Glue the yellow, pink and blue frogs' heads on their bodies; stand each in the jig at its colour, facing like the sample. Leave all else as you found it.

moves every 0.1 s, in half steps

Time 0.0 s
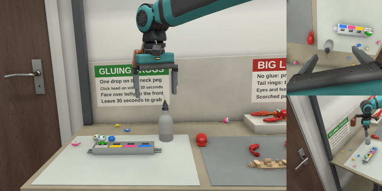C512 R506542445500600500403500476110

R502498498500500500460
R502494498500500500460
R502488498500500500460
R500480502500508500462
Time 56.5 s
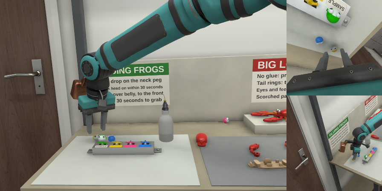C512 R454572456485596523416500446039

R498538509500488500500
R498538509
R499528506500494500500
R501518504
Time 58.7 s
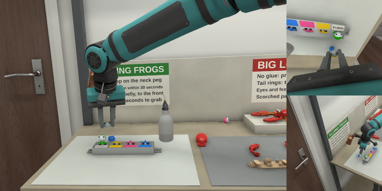C512 R467564442495596528402500482023

R562506409500566498500
R543526435498546498500
R525532459498528498500
R513522481
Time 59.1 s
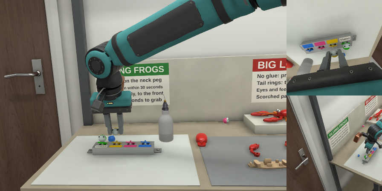C512 R474567433502596528400500506023

R506514491
hold
hold
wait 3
R500500500
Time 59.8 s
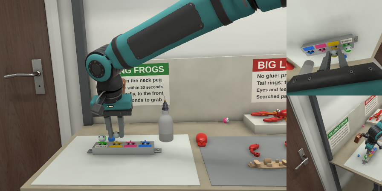C512 R474569432503596528400501508023

R500502500
R500508500
R502512498
R502516498
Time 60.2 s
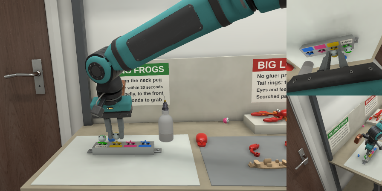C512 R474570432503596528400501508023

R502516498
R502514498
hold
R502504500
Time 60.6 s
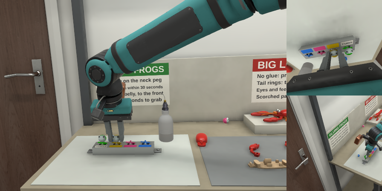C512 R474572431503596528400501508023

R502500500
R502494500
R502490500
R502488500
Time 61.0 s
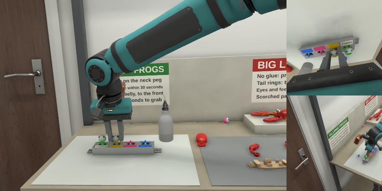C512 R474572432503596527400501508023

hold
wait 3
R504496497
hold
hold
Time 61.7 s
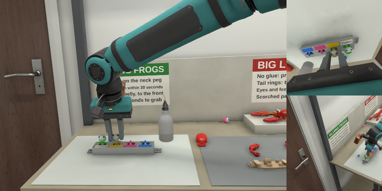C512 R474571432503596528400501508023

hold
R502500500
R502502500
R502504500
R502504500500500500510
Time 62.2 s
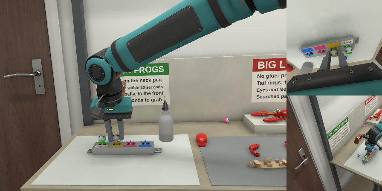C512 R474571432503596528400501508023

R502502500500500500508
hold
hold
R502498498
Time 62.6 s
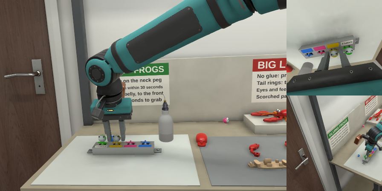C512 R474572432503596527400501508031

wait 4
R502492500
R504484499
R508462500498504502500
R517438503492508502540
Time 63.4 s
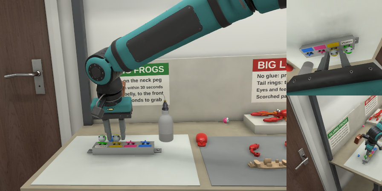C512 R474570432503596527400501509031

R537414511482520503540
R557398522471532506531
R573390531461542509500
R584388537456546513500
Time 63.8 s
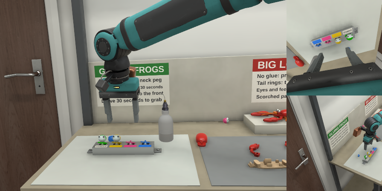C512 R480558434504598517402500520072

R593394539452548517500
R600406542451550520500
R611426546450548526500
R617444549450546528500
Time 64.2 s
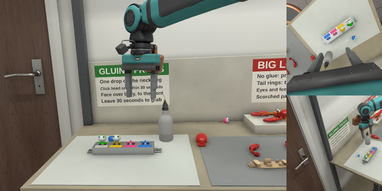C512 R496541441493599488413500548072

R622462550451544534500
R622474550452544536500
R604506545457544539500
R579540538462542538500
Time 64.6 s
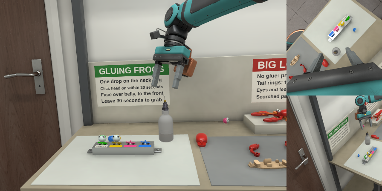C512 R515536449468589467427500569072

R546578526470538534500
R521602514475534529500
R503594506482526522500
R494572499490516514500
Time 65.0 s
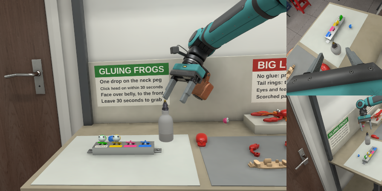C512 R520550453446575462442500582072

R491542496
hold
R499508496500502500500
hold
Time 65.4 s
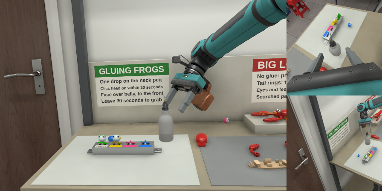C512 R519555453443573463445500583072

hold
R500498498
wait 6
R500498498
hold
hold
